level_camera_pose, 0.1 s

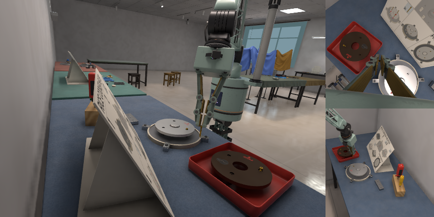R 150 209 559, -14 93 -33, -92 1 40, 7. Camera 336, 2 30 95, 100 -8 0
R538552390486593467408501540007

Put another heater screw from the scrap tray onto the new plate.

R533552401485594470410500544000
